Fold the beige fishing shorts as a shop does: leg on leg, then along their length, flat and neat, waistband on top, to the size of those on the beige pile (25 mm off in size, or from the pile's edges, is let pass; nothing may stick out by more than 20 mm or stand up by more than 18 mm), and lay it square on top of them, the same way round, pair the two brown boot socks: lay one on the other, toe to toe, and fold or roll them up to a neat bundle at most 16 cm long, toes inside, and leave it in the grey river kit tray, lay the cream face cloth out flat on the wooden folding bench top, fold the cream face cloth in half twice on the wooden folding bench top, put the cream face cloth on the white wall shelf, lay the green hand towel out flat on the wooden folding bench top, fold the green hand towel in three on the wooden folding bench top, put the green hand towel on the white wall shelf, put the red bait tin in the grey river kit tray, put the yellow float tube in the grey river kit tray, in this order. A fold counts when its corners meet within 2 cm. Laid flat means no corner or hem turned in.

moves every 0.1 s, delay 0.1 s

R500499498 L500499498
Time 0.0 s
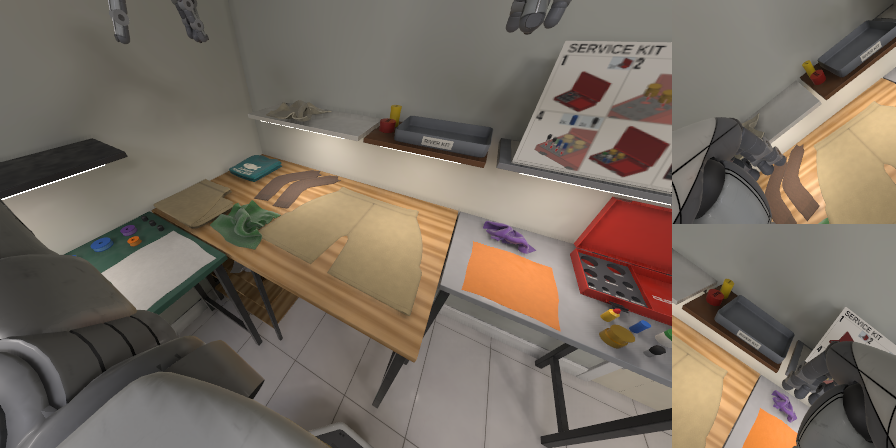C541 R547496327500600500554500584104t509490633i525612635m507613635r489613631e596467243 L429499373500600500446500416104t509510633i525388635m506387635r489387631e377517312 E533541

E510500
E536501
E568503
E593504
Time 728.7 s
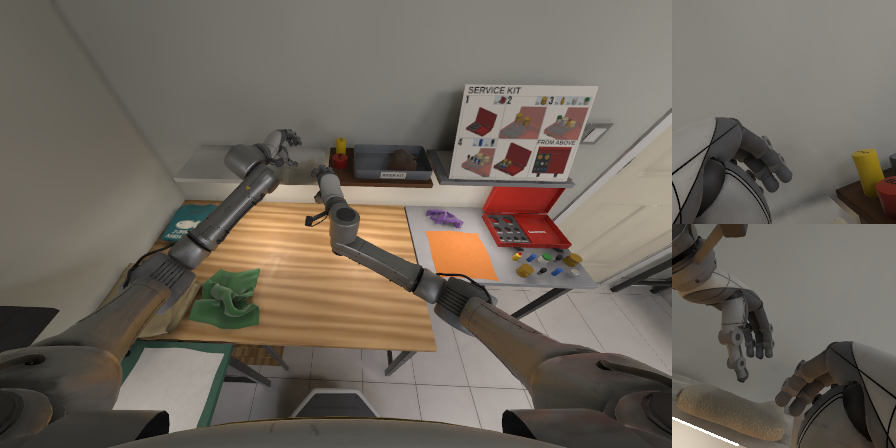C548 R483619401462562569503426567060t512513634i525588636m506589636r489589631e572622298 L465604428543574552496559420060t512487634i525412635m506411635r488411632e406608305 E500548

L496500485503500500500e494507490
L496501484503500500500
L496500483503500500500
L496500482503500500500
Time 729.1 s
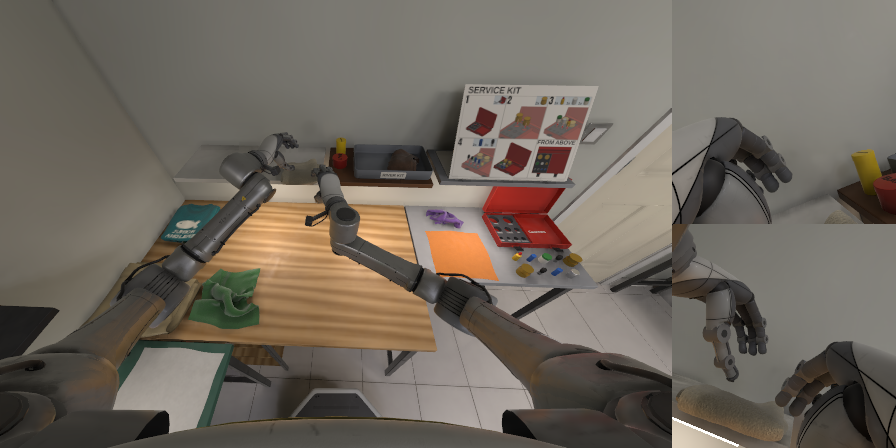C548 R483619401462561569503426567060t512513634i525588636m506589636r489589631e572622299 L463604422543571555496563422060t512487634i525412635m506411635r488411632e403612299 E500548

L496501483503500500500
L496501484503500500500
L497500485503501500500
L497501487503501500500
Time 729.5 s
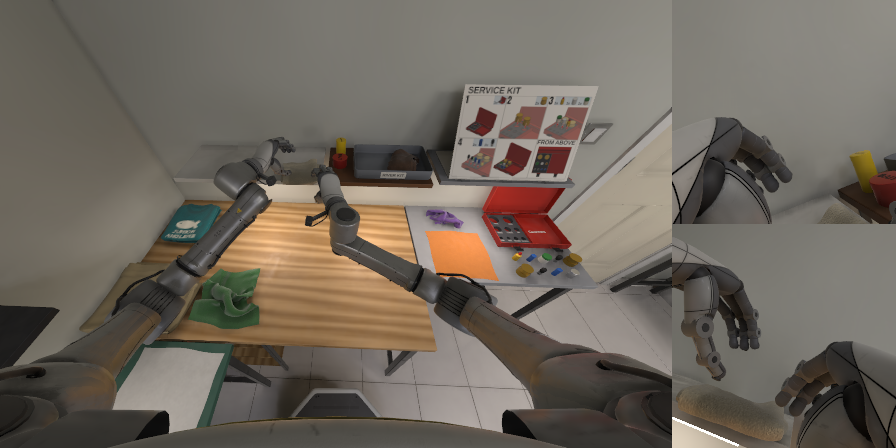C548 R483619401462562569503426567060t512513634i525588636m506589636r489589631e572622299 L461604416543569559496566425060t512487634i525412635m506411635r488411632e401617293 E500548

R500499499 L498502488503500500500
L498503489503500499500
R499499500 L498506490
R498499501 L499509490503500500500
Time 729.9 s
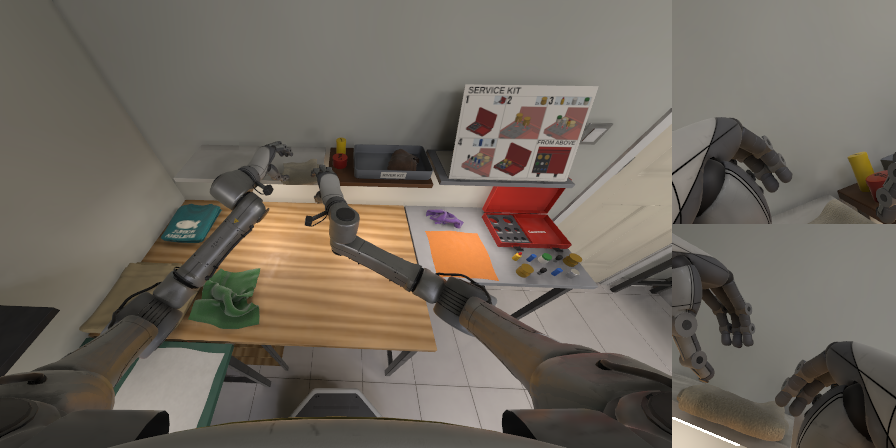C548 R483619401462562569503426567060t512513634i525588636m506589636r489589631e572622299 L459606411544566561496569428060t512487634i525412635m506411635r488411632e401621288 E500548

R497499502 L499512490503500500500
R496500502 L499513491503500500500
R496501502 L499514493503500500500
R496501503 L499514494503500500500
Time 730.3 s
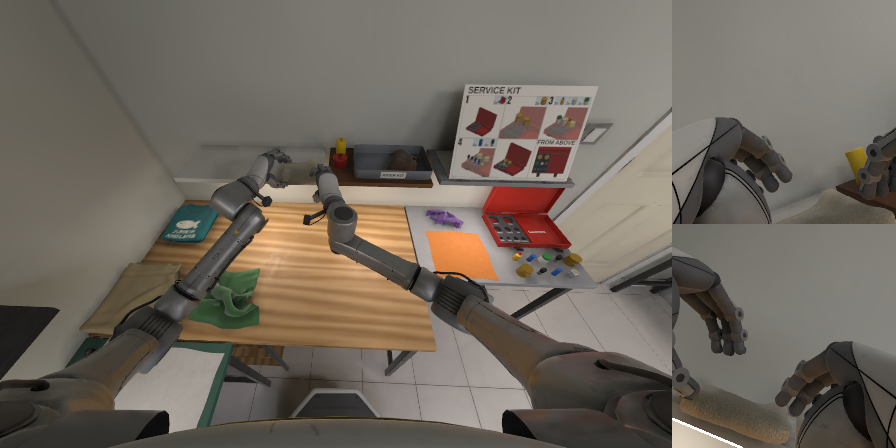C548 R482619403462562569503426567060t512513634i525588636m506589636r489589631e570622300 L458610407544563564496572431060t512487634i525412635m506411635r488411632e402625282 E500548

R496500504 L500514496
R496500504 L500513498501500500500
R495501505 L500512501501500500500
R495501506 L501511502
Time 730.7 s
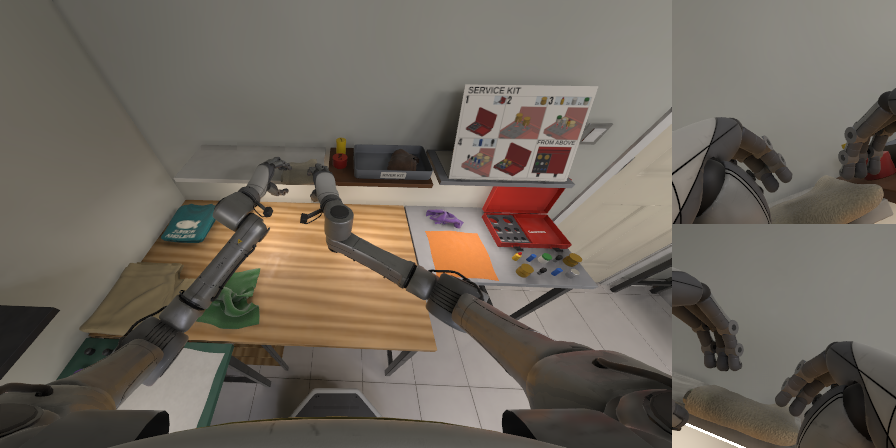C548 R479620405462561569503426567060t512513634i525588636m506589636r489589631e567621301 L458617406544562566497574433060t512487634i525412635m506411635r488411632e405629278 E500548

R495500505 L501509503
R497500504 L501506502
L501503501
hold
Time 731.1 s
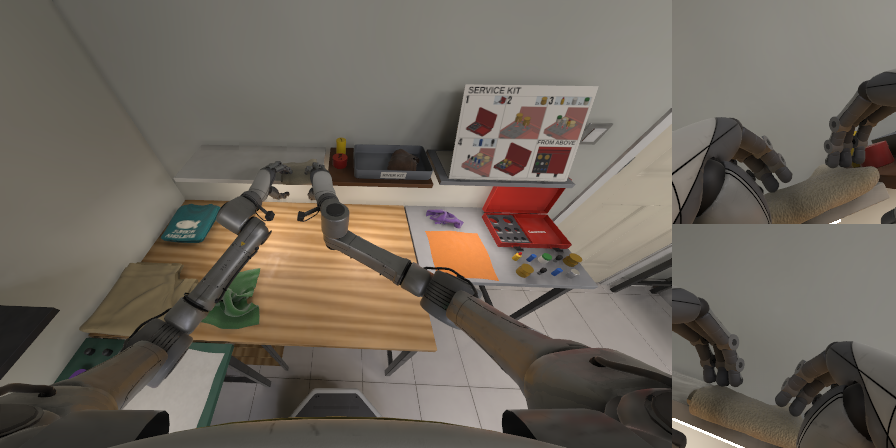C548 R477621407462562569503426567060t512513634i525588636m506589636r489589631e564620302 L457621408544561566497574433060t512487634i525412635m506411635r488411632e407630278 E500548

hold
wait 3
L501498499
L500498499
hold
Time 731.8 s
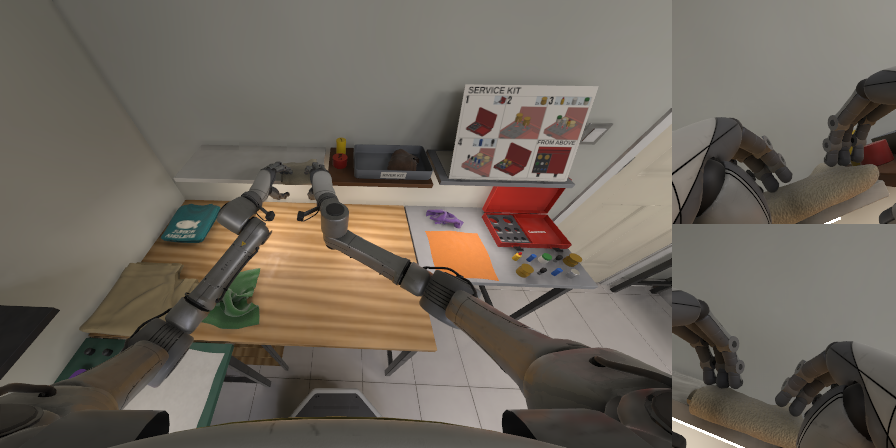C548 R477621408462562569503426567060t512513634i525588636m506589636r489589631e564620302 L457621408544561566497574433060t512487634i525412635m506411635r488411632e407630278 E500548

hold
hold
R501499500501500500500t501506500i500496500m500496500r500497500 L502499500501500500500t501496500i500503500m500503500r500504500
R501500501502500500500t501507500i500495500m500494500r500495500 L502500500502500500500t501495500i500505500m500505500r500505500
R501500501503500500500i500495500r500495500 L502500501503500500500i500505500m500505500r500505500
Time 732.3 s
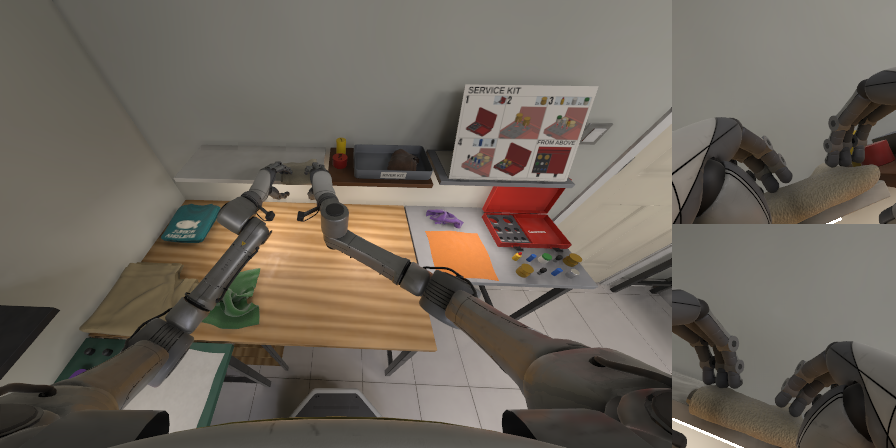C548 R477621408462561570503425566052t513517634i525585636m506586636r489586631e564620302 L458621408544560567497575434054t513484634i525414635m506414635r488414632e407630278 E500548

R502500500503500500500t501504500i500495500m500494500r500495500 Lt501496500i500505500m500505500r500505500
R502500500503500500500t501504500i500495500m500494500r500495500 L502499501502500500500t501496500i500505500m500505500r500505500
R502499501i500494500m500494500r500495500 L502500501503500500500i500504500m500505500r500506500
R501499501502500500500t501504500i500494500m500494500r500495500 L502500501503500500500t500497500i500504500m500505500r500506500
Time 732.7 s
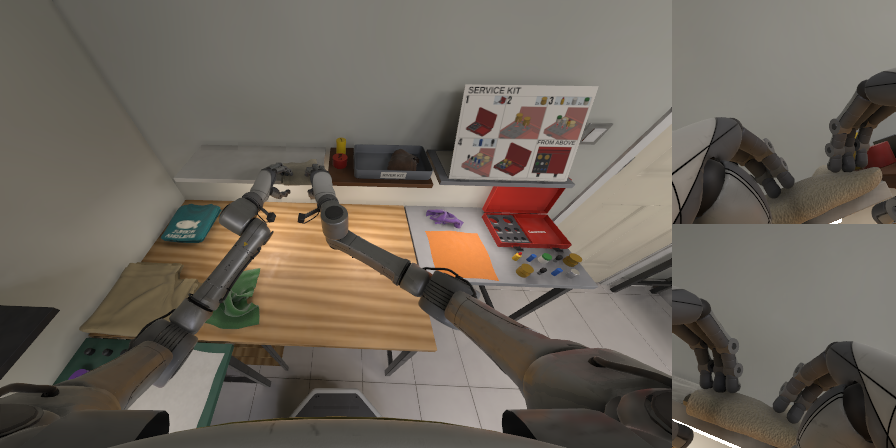C548 R477622409462558572502423563042t514522634i525580636m506579636r489581631e564620302 L458621409544558568497577436044t514480634i525420635m506419635r488419632e409630278 E500548

R501500501503500500500t501504500i500494500m500494500r500495500 L501500501502500500500t500497500i500504500m500505500r500506500
R501500501t501504500i500494500m500494500r500495500 L502500501502500500500t500497500i500504500m500505500r500506500
R502500501502500500500t501504500i500494500m500494499r500495500 L502500501503500500500t501497500i500504500m500505500r500506500
R502500501503500500500t501504500i500494500m500493499r500495500 L502500501503500500500t500497500i500504500m500505500r500506500
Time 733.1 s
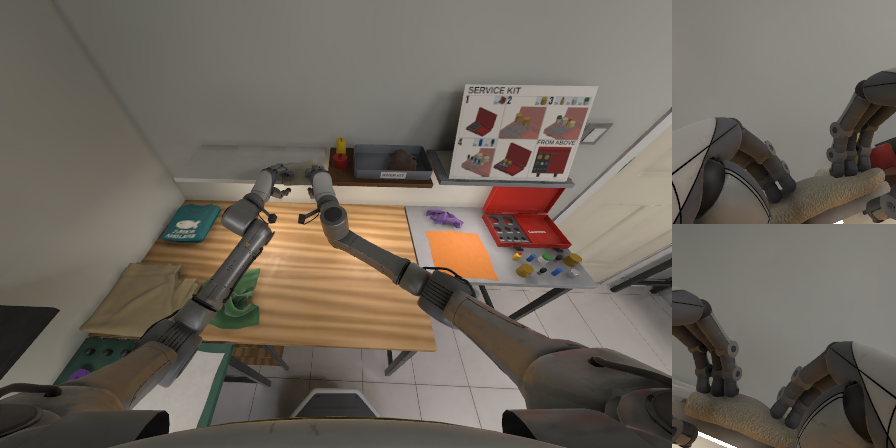C548 R477622410463556574502421561030t515526634i525572636m506573636r489574631e563620302 L458622410544556570497579439036t514477634i525425635m506425635r488427632e411631278 E500548

R502500501t501504500i500494500m500494499r500495500 Lt501497500i500504500m500505500r500506499
R502499501t501504500i500494500m500494500r500495500 L501499500501500500500t500497501i500504501m500505500r500507499
R501498500t501504500i500493500m500494500r500495500 L501498501t501497500i500504500m500506499r500506499
R501497500t501505500i500493499m500494499r500495500 L501497501t501496500i500505500m500506499r500505500
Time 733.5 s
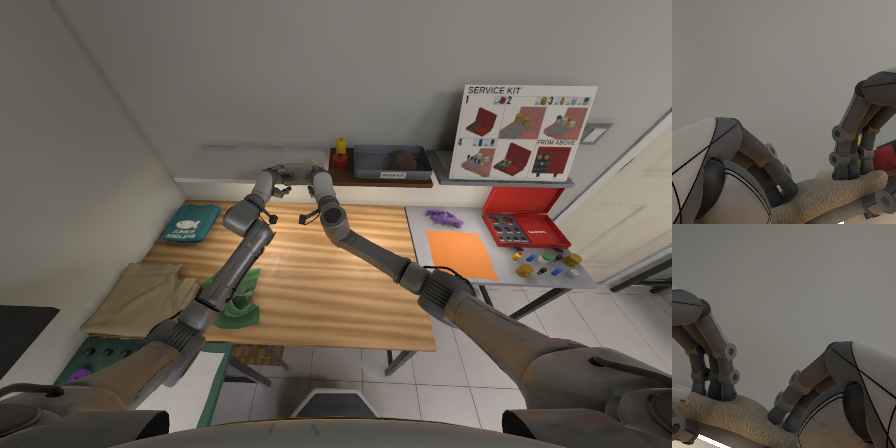C548 R477622411463554575502419559021t515531634i525566636m507568636r489568631e563620303 L458622411544554572497581441028t515474634i525429636m506429636r488433631e413632278 E500548

R501497500t501505500i499492499m500493499r500494500 L502497500t501495500i500506500m500506500r500505500
R501497501t501505500i499492499m500493499r500494500 L501497500i500505500m500505500r500505500
R501497500t501506500m500493499r500494500 L501497500t501496501i500506500m500506500r500506500
R501497500t501507500i500492499m500492499r500493499 L501497500t501495500i500506499m500507499r500506500
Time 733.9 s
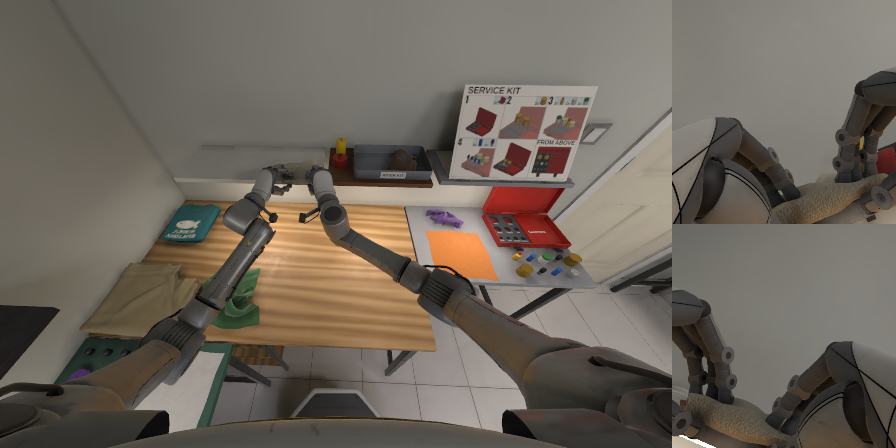C548 R477620411463554575502419559013t516533635i525560636m507564637r489562632e563620303 L458620412544554572497581442017t515469634i525436636m507435636r488438632e413631279 E500548

R501497500t500502499i499492498m500492498r500493499 L501497500t501494500i500506500m500507499r500506499
R501497501t502513497i498491497m499494497r500492499 L501497500t501493500i500506500m500507499r500507499
R501497501t504531489i495482493m499489495r500493499 L501497501t501493500i500506500m500507499r500507499
R501497500t506546479i494475488m499485493 L501497501t501497499i500508498m500508498
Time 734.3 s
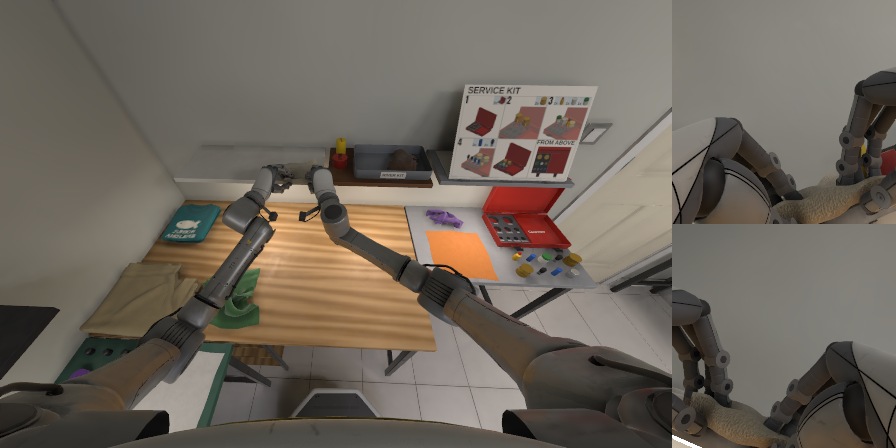C548 R477619412463554575502419559009t516534635i525557636m507561637r489556632e563619303 L458620412544554572497581441010t516466635i525441636m507439637r488445632e412631280 E500548

R501497500t507547475i493472485m499484491r500492496 L501497500t501494498i499506498m500504498
Rt506546475i494471485m498483491r500491496 Lt503476492i497512495m499509495
Rt506545475m498483491 Lt505460484i495519491m499513493
Rt506545475i492472486r501494497 Lt507451474i493526486m498516491
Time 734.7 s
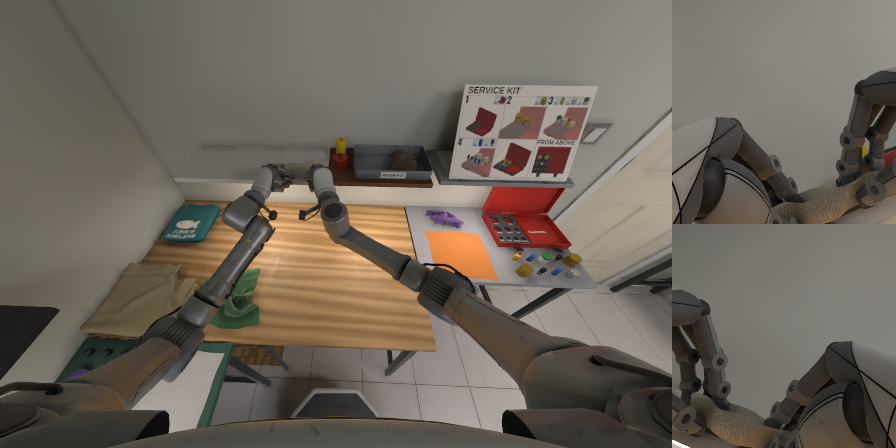C548 R477619412463554575502419559005t516538635i526557636m504561637r488553631e563619304 L458619412544554572497581441006t516465635i525444636m507441637r488448631e412631280 E500548

Rt506545475r501494497 Lt507452474
Rt506545475m500482491 Lt507454475
Rt506546475 Lt507454475
R500499499501500500500t507546475i492472485 Lt507454475m505514493
